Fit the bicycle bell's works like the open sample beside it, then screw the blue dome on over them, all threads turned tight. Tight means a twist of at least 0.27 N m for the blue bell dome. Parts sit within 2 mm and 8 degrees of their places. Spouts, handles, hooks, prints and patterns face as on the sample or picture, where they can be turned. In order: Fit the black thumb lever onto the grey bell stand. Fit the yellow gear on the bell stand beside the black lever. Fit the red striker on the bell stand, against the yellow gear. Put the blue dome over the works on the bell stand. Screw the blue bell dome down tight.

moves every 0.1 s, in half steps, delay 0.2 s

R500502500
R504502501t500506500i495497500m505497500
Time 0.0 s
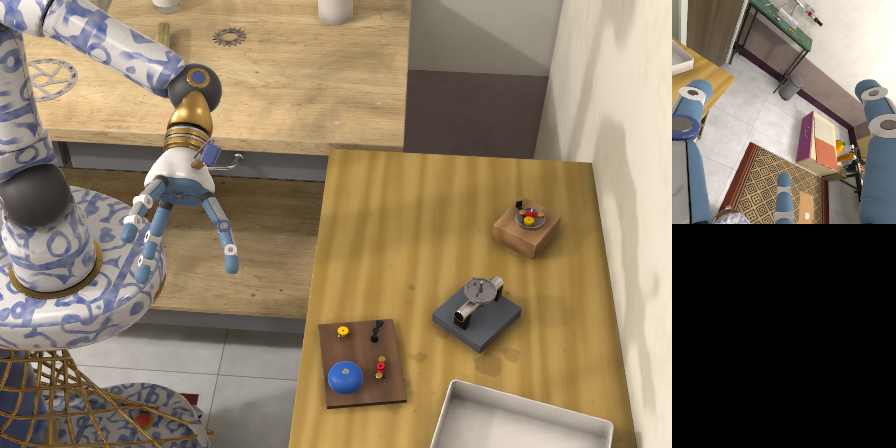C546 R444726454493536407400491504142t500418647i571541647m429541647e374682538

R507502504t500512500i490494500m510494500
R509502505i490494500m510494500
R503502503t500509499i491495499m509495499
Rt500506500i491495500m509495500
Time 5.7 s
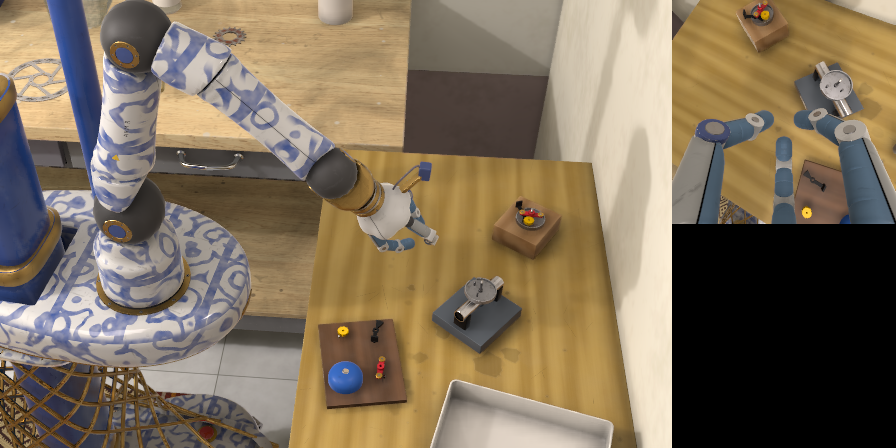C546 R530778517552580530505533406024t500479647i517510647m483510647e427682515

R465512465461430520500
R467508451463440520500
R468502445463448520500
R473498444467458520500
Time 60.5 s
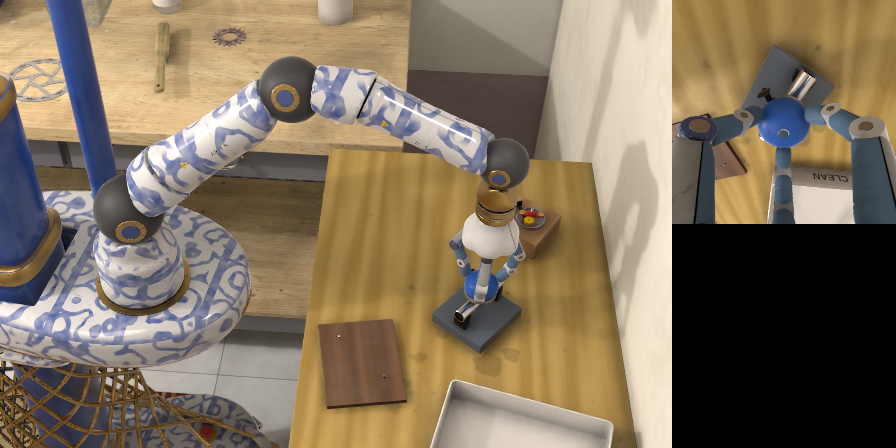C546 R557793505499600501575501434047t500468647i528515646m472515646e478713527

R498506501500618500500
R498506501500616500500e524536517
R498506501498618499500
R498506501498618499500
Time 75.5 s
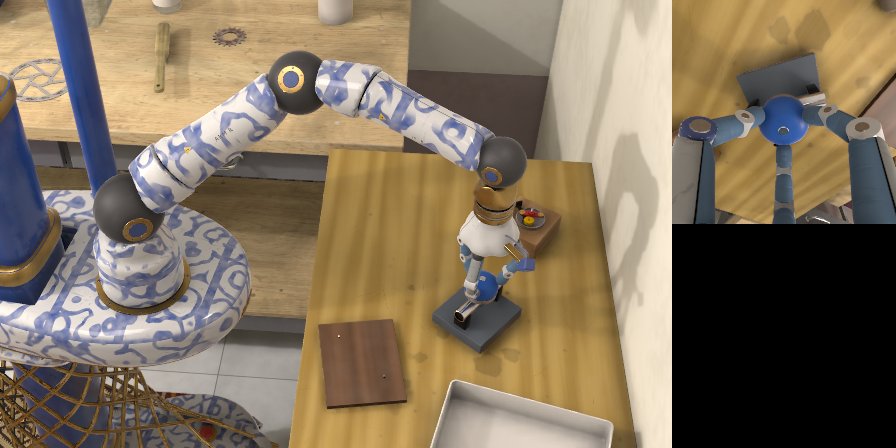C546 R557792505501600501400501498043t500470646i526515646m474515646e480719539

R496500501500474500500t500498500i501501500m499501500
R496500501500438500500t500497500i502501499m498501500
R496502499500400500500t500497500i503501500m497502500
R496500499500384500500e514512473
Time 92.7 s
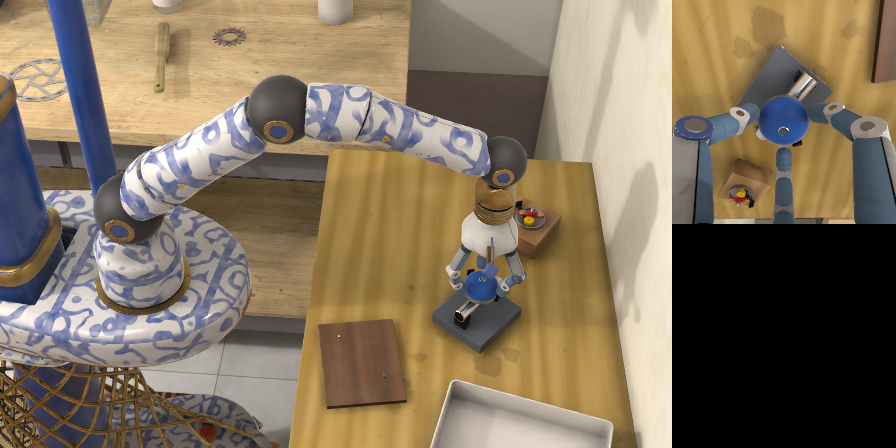C546 R557792505500600500419500559055t500464647i530517647m469518646e475709510

R496502501500524500500t500502499i499499499m501499499
R496502501500556500500t500505498i494497498m504497498
R496502501498584499500m505496498
R498502501498598499500
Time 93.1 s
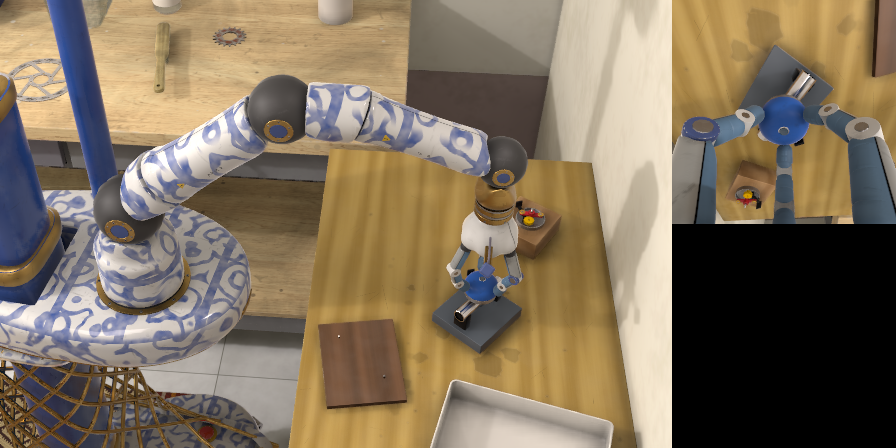C546 R557792505500600500423500564046t500469647i527515647m473516647e475709511

R498502501498602499500i495498499
R496502499500602500500
R496502499500602500500
R496502499498602499500t500502500i494502499m502494499
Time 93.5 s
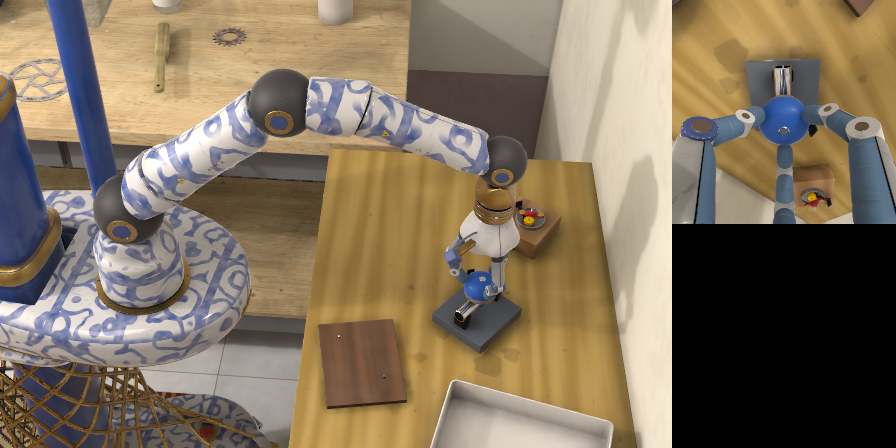C546 R557792505500600500475501597044t500470646i526514647m474516646e475709514

R498504501498598499500
R498504501500582500500i494503499
R496504499500562500500
R496506499500534500500
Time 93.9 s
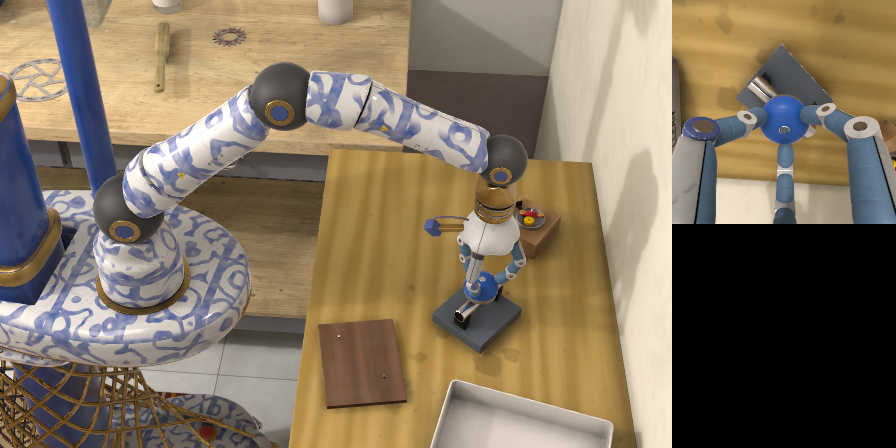C546 R557792505500600499549501587040t500472646i525512646m476516646e476709518

R496506499500512500500
R496504499
Rm501496499
Rt500503499i492500498m503494499
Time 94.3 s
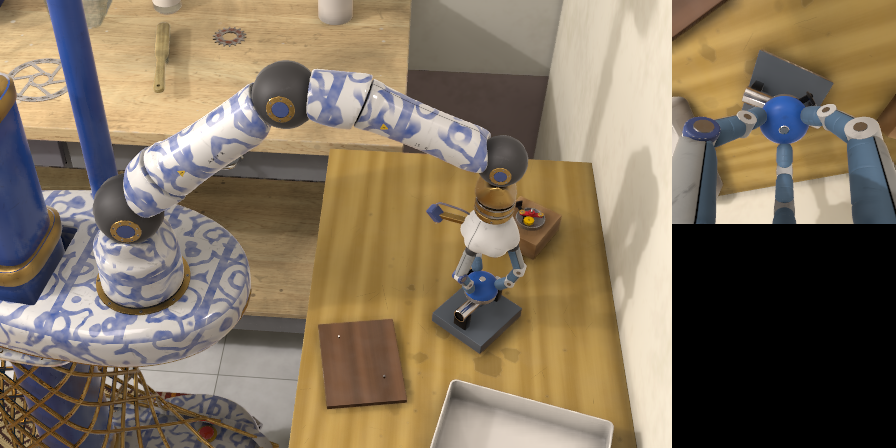C546 R557792505500600500578500563040t500472646i525513646m476515646e476710520

R496508499
R496510499i492501498
R496516499
R496520499
R496524499499500502500
R496528499499504502500t500503499i494497499m505497499
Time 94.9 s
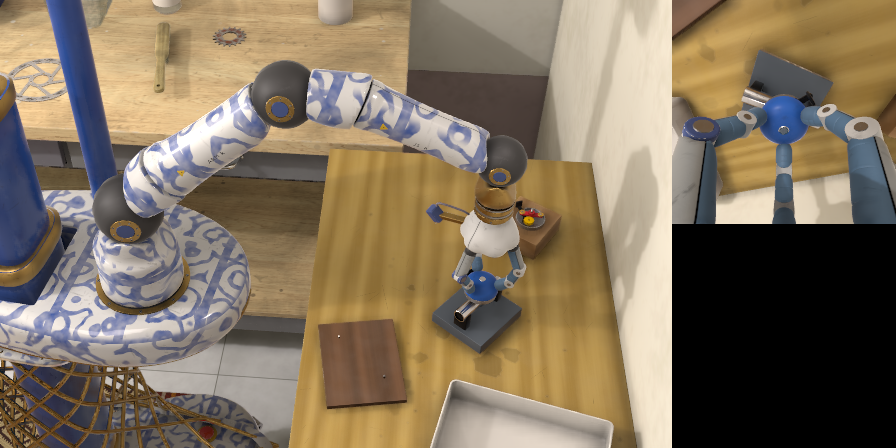C546 R557792505501600500578500563040t500472646i525513646m476514646e476710520

R496528499499522502500
R496526499499542502500e526534510
R496526499499554504500e528536512
R494526498499554504500e526536510
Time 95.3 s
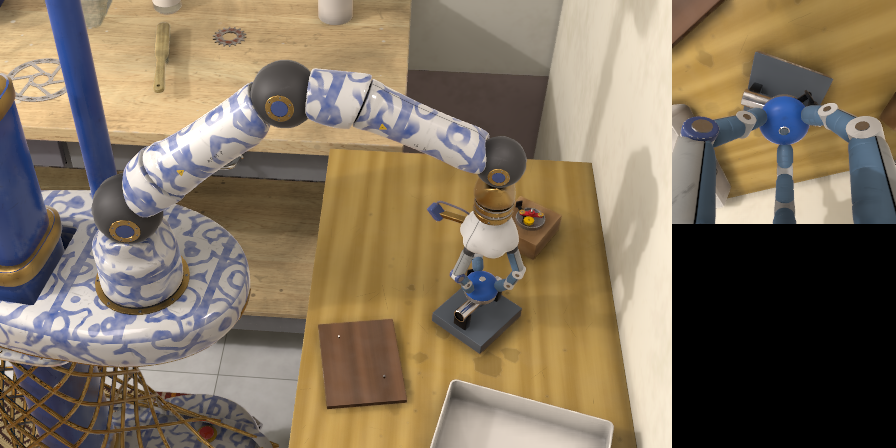C546 R557792505501600500582499557041t500472645i526513645m476515645e476710520

R494526498499546502500
R494526498499536502500
R496526499499524504500
R496526501499516504500
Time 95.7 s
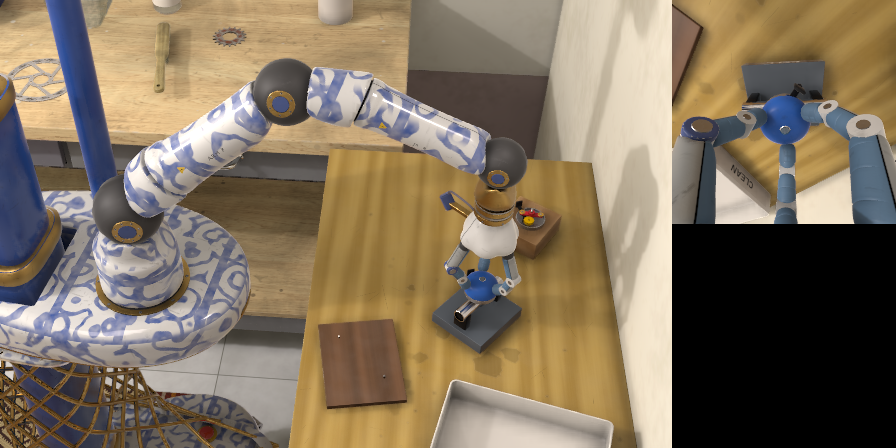C546 R557792505501600500598499521041t500472645i529511645m478518645e477711523

R496526501498510501500
hold
hold
R496518501499490504500i492499499m501496500
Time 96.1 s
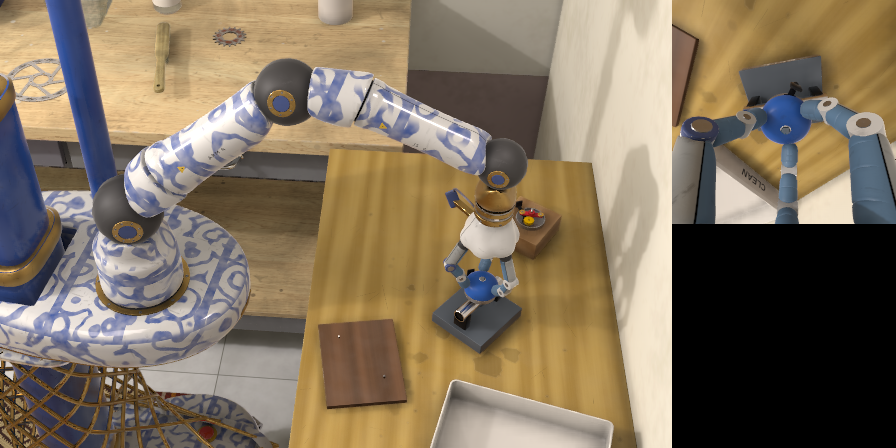C546 R557792505501600500599499511042t500472645i530509645m480519645e477711523

R496510501499482504500t500501500i497500500m500498500
R496504501498486501500t500499500i501499500m500501500
R496498501t500499500i502499500m500502500
R496488499t500498500i503500500m499502500
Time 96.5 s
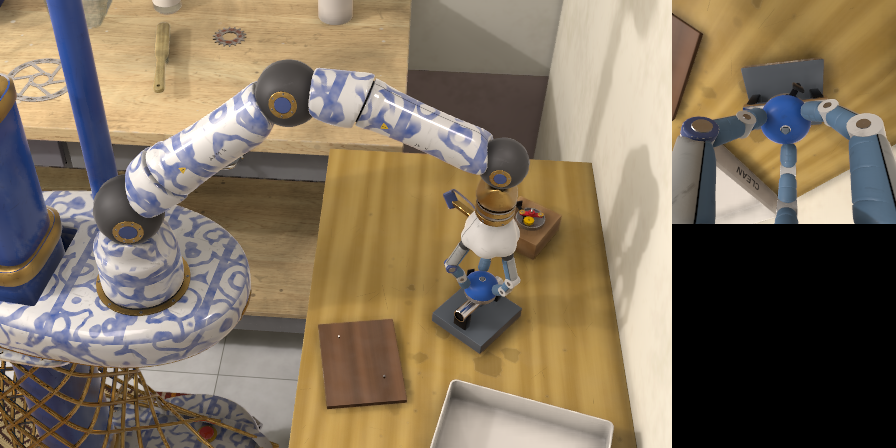C546 R557792505500600500598500518042t500472645i529510646m479518645e477711523

R496474501500500500500t500497500i504501500m498502500
R489450501t500492501i505506501m491502501
R483432501t500490501i505508501m488502501
R470434504i503508501m489500501
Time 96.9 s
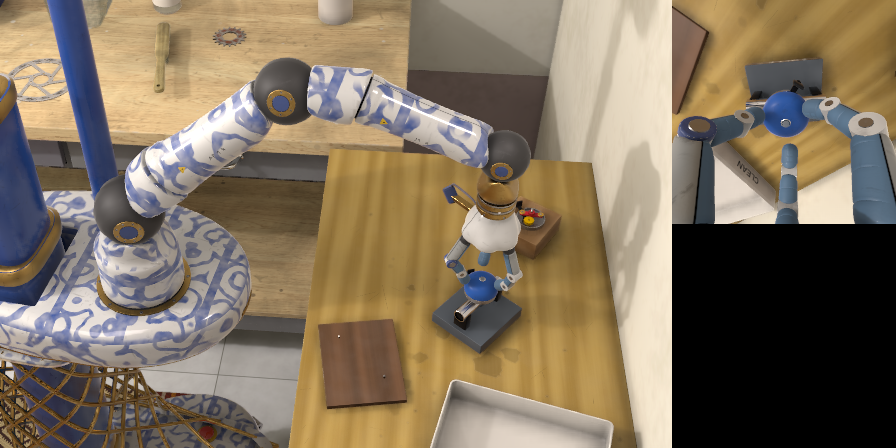C546 R557789505499600499598501520046t500470645i532510646m478520645e476710523

R459448505t500495500
R462466503i500503500m496499500
R472482502
R485494502
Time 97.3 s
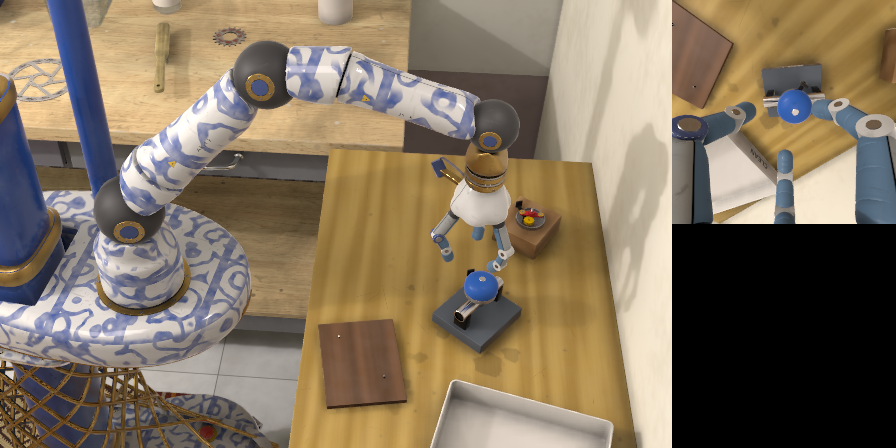C546 R551775505500600499598500520064t500460646i536519647m466521646e469703523

Ri500501500
hold
hold
hold
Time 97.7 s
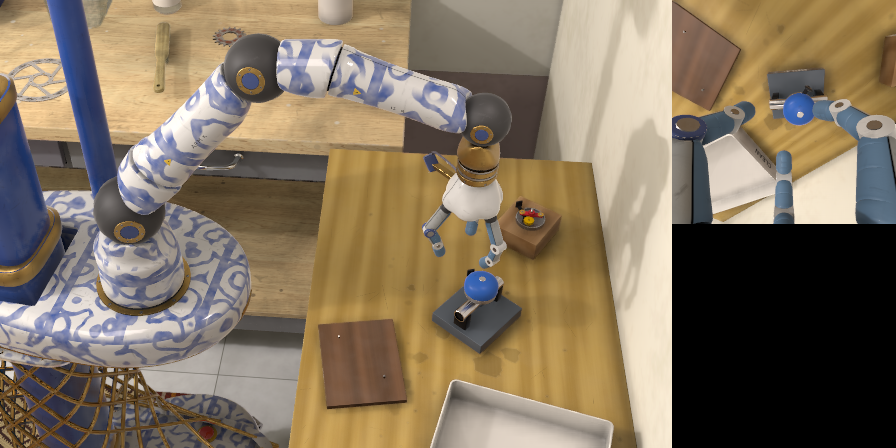C546 R549773506499600499598501520065t500460646i536520647m465520646e466701523

hold
hold
hold
hold
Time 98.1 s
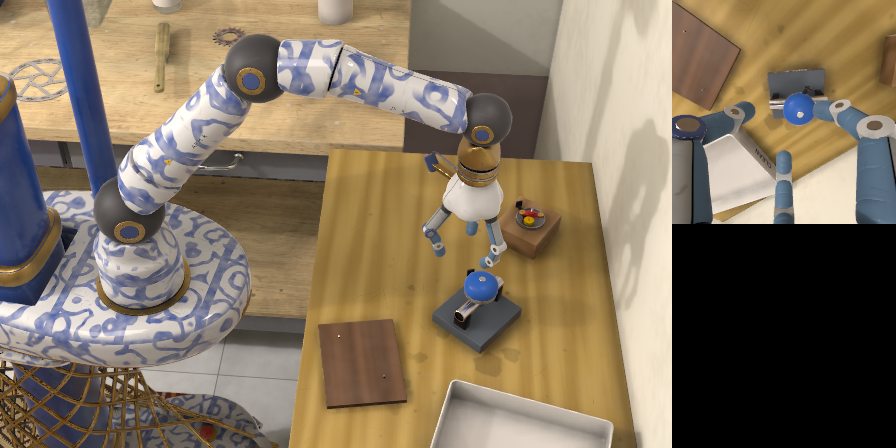C546 R549773506499600499598501520065t500460646i535520647m465520646e466701523

hold
hold
hold
hold
